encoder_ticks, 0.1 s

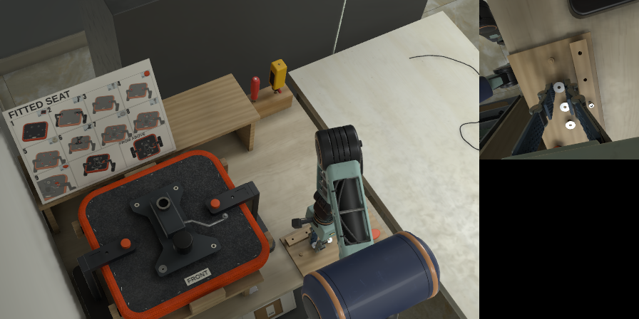R joints 13 51 -10 126 65 9 6, 359 -134 42, 0 0 -100, 100 0 0, 21. Torso joints 409. Base. Camera -265 526 1865, 46 -27 -84, -47 -88 3
2192,2624,1933,3484,2790,2145,2115,21,409,0,0,2048

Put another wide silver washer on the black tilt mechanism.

2099,2578,1837,3505,2767,2219,2162,12,410,0,0,2048
